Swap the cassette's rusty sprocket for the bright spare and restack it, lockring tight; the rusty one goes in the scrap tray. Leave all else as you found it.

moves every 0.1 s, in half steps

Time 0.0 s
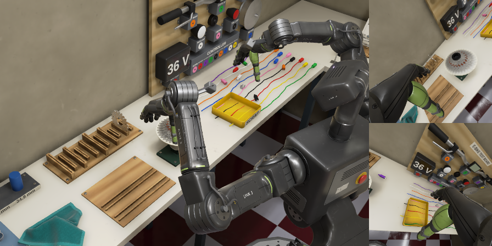C539 R566705580501600500447500585096t515488623i521606624m504606625r487607622l472604602e648675589 L496708498501600500554499416096t515512623i521394624m504394625r487393622l472396602e525701417

R503498501 L501498502
R501494502 L501494502
R501486502e497486499 L503484501e500488500
R503472501e498472501 L503470501e499472498
R503460501e500460500 L501458502e500462500
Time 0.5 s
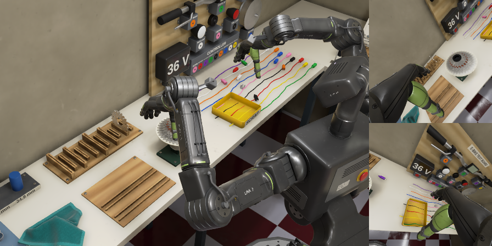C539 R566702580501600501447500585096t515488623i521606624m504606625r487607622l472604602e648672589 L496704498501600500554499416096t515512623i521394624m504394625r487393622l472396602e525698417

R501450502e498456496 L501450502e501454502
R501446502e497454495 L503446501e501452502
R503454501e499458498 L503452501e500458500
R503460501e498460501 L501458502e498462501
R503460501e498460501 L501460502e498462501
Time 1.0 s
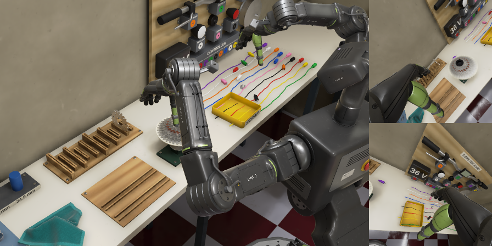C539 R566689580501600500447500585096t515488623i521606624m504606625r487607622l472604602e648660589 L496691498501600500554499416096t515512623i521394624m504394625r487393622l472396602e525685418

R501456502e499458498 L504456503e500458500
R501460502e499460498 L504458503e500462500
R503464501e498462501 L503462501e497466499
R503460501e498460501 L503458501e499462498
R503456501e499458498 L501456502e500460500
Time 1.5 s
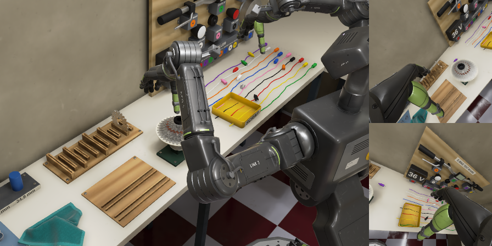C539 R566677580501600500447500585096t515488623i521606624m504606625r487607622l472604602e648649589 L496679498501600500554499416096t515512623i521394624m504394625r487393622l472396602e525674418

R503460501e499460498 L501458502e500462500
R503466501e498462501 L503464501e499468498
R503474501e499466503 L503474501e498474496
L503488501
hold
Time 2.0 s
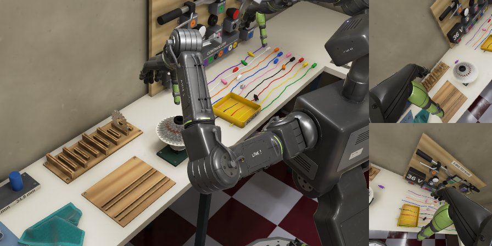C539 R566670581501600500447500585096t515488623i521606624m504606625r487607622l472604602e648640589 L496673498501600500554499416096t515512623i521394624m504394625r487393622l472396602e525666417

hold
hold
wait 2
Lr500501500
Li501500500m501500500r500518501l500505503
Li502500500r501547490l503533506
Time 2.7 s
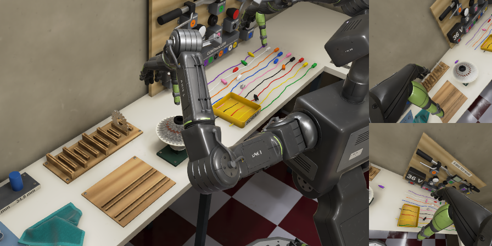C539 R566670581501600500447500585096t515488623i521606624m504606625r487607622l472604602e648640589 L496673498501600500554499416096t515512623i522395624m505394625r488406623l472400605e525666417

Li502500500m502500500r502561461l507560489
Lr502542450l507555459
Lr501515460l502526455
Lr501502482l501504472
Ll500500493
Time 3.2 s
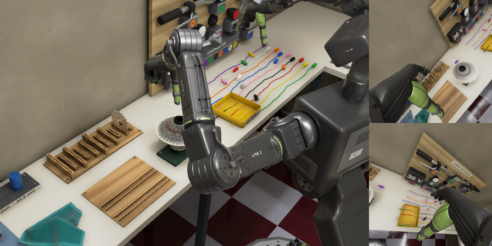C539 R566670580501600500447500585096t515488623i521606624m504606625r487607622l472604602e648640589 L496673498501600500554499416096t515512623i523394624m506394625r490460568l478461563e525666417

Lr500500498l501500498
L500498500l501500498
L496502500501496497500
L489510501503490492500e492512502
L484518504505486488500l500499499e486524503
L476524506508482485500e480534506
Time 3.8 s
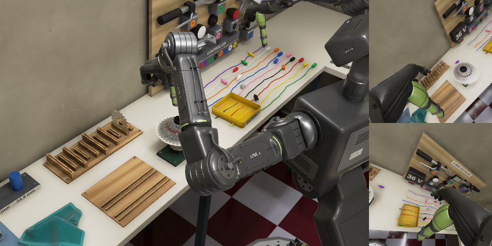C539 R566670580501600500447500585096t515488623i521606624m504606625r487607622l472604602e648640589 L494675498505600501558498418096t515512623i523394624m506394625r490460566l479462560e523669418

L471532509508478480500e478536509
L467540515507474478500e476534515
L466548522506472477500e472542519
L466554529505470475500e468544526
L466558538504468473500e466540534
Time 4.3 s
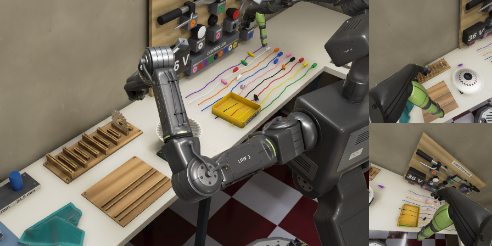C539 R566670580501600500447500585096t515488623i521606624m504606625r487607622l472604602e649640589 L485688503526596513576488436096t515512623i523394624m506394625r490460566l479461560e516680422

L468562546501466472500e461540543
L471562556498466474500e462538549
L475562565495466478500e464530557
Re499498498 L481562571492464481500e464524561
L484556574491464487500e465518568
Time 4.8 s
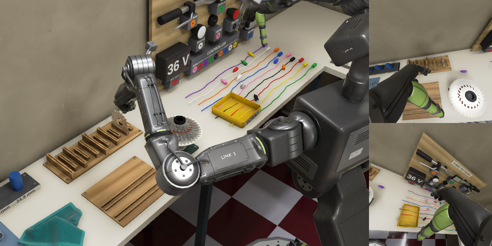C539 R566670581501600500447500585096t515488623i521606624m504606625r487607622l472604602e649640589 L478706519542588521587467463096t515512623i523394624m506394625r490460566l479461560e506689437

Re497500499 L488546576487466493500e470506572
Re499500498 L492544576486466498500e474496575
Re496500497 L491530573487466505500e479488572
R504496498 L491524568487466509500e484480574
L490512562488466515500e489472569
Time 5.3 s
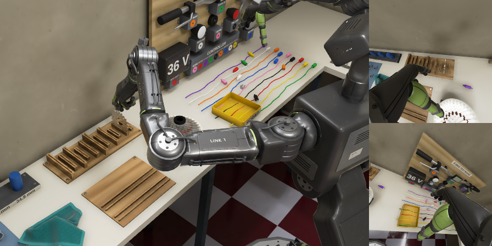C539 R566670581501600500447500585096t515488623i521606624m504606625r487607622l472604602e649640589 L473716540535591523594465497096t515512623i523394624m506394625r490460566l479461560e499687457

L488502554491468521500e493470565
L485494549492470524500e498466560
L483486541496472527500e501464554
L483478532499476528500e504464546
L484474526498478526500e506464542
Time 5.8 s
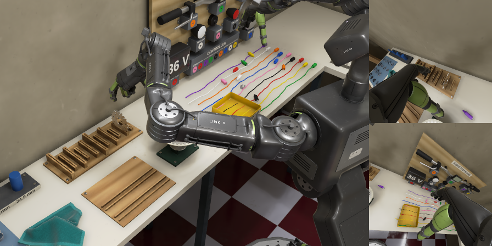C539 R566670581501600500447500585096t515488623i521606624m504606625r487607622l472604602e649640589 L467715552507597523596487525096t515512623i523394624m506394625r490460566l479461560e498678472

L484470522500480525500e507468535
L486472516500484522500e508472528
L489476510500488518500e508476519
L492480506502492512500
L497484504502494508500
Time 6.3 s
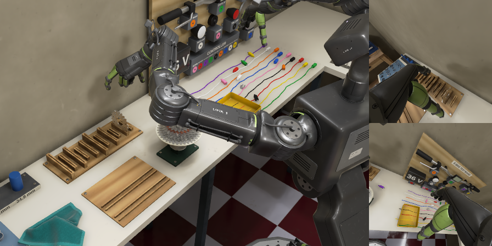C539 R566670581501600500447500585096t515488623i521606624m504606625r487607622l472604602e649640589 L462709557486596523592505538096t515512623i523394624m506394625r490460566l479461560e500671479

hold
hold
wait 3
L504496498
L506496499
hold
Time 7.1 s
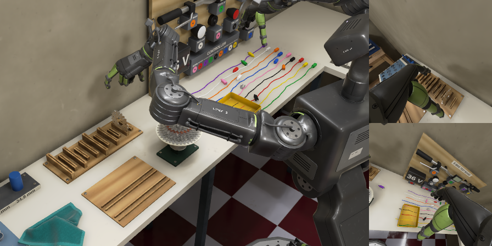C539 R566670581501600500447500585096t515488623i521606624m504606625r487607622l472604602e649640589 L462708557484596522592506540096t515512623i523394624m506394625r490460566l479461560e500671480

hold
L502496499
Lt500498501i500503501m500502500
L504502498501496502500t500488501i500515501m500512500
L504510498501490502500t500489501m500512500
L504520498503480501500t500487500i501511500m500512500
L505528497504472500500t500488500i501510500m500512500
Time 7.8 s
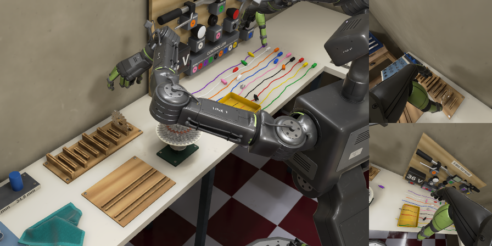C539 R566670581501600500447500585096t515488623i521606624m504606625r487607622l472604602e649640589 L462711556482596522588506547076t515499624i523410626m506407625r490460566l479461560e500671482

L505534497506470499500t500487500i500511500m500512500
L504536495506468499500t500487500i500511500m500512500e502508526
L503540496506466499500t500489500i500512500m500512500
L502546499504468500500t500490500i500512500m500512500
L499554503504476500500t500491500i500506500m500511500
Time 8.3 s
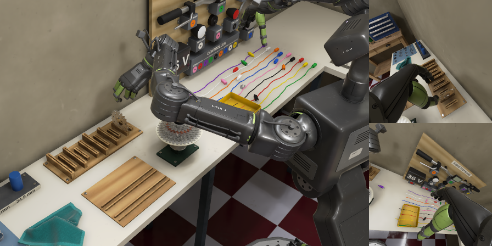C539 R566670581501600500447500585096t515488623i521606624m504606625r487607622l472604602e649640589 L462721556476595521572502569041t515482624i524427626m506425625r490460566l479461560e500675488

L496558505503484501500t500492500i500505500m500505500
L494554505t500497500m500503500
L495550507500498500500
L494544505t500493499i499505499m500505499r500500498l500500499
L496538505t500498500i500500499m500501500r500500499l500501500e502512512
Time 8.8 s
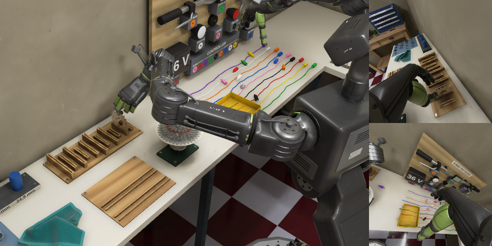C539 R566670581501600500447500585096t515488623i521606624m504606625r487607622l472604602e649640589 L459737558474595520564502576024t515473624i524435626m506434625r490460566l479461559e500682493

L499524503i500499500
L501506502r500500501
hold
Lt500501500l500499500
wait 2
L501504502l501500500
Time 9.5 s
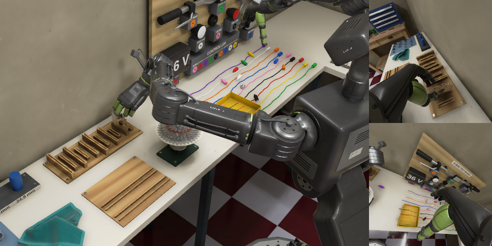C539 R566670581501600500447500585096t515488623i521606624m504606625r487607622l472604602e649639589 L459741558474594520565502576024t515473624i524434626m506434625r490460566l478461560e501683494

L499510503
L499514503
L498512501
L498512501
L499512503
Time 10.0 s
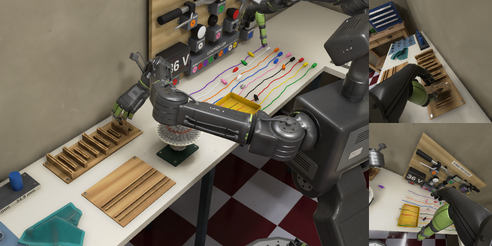C539 R566670581501600500447500585096t515488623i521606624m504606625r487607622l472604602e649639589 L458745559474595520565502576024t515473624i524434626m506434625r490460566l479461560e501685495

hold
hold
hold
Lt500495500i500505500m500505500
hold
Lt500495500i500506500m500505500
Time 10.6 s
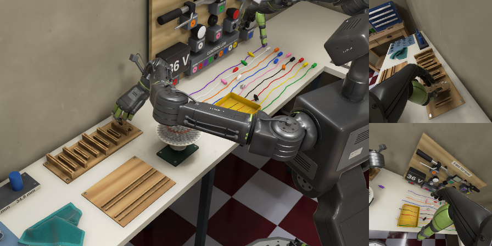C539 R566670581501600500447500585096t515488623i521606624m504606625r487607622l472604602e649639589 L458746559474594520565502576017t515469624i524437626m506438626r490460566l479461560e501686496

Lt500495500i500506500m500505500
Lt500496500i500506500m500505500
Lt500496500i500506500m500506500
Lt500495500i500506500m500506500
Lt500495500i500505500m500506500
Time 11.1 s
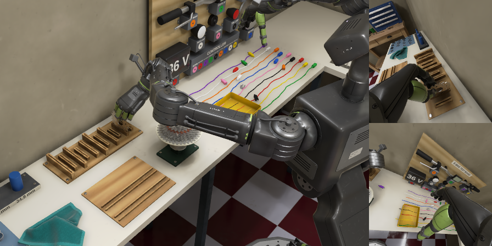C539 R566670581501600500447500585096t515488623i521606624m504606625r487607622l472604602e649639589 L458746559474594520565502576002t515463625i524446626m506446626r490460566l479461560e501686496

Lt500495500
Lt500497499i499503499m500502499
Lt501492497i499505498m500503497r500500498l500500498
Lt501488495i498506497m500505496r500500497
Lr500500497l501500497
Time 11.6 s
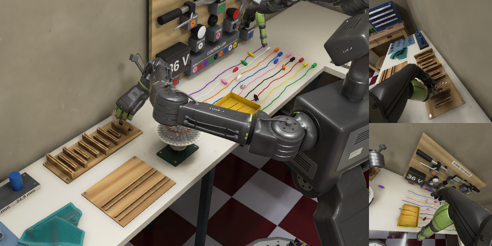C539 R566670581501600500447500585096t515488623i521606624m504606625r487607622l472604602e649639589 L458746559474594520565502576000t515461625i524448626m506448625r490460565l479461559e501686496

L504494500r500500497
L504486500r500500497l501499497
L502472499r500500497
L502458499
L504444500502500499500r500499497l500500498
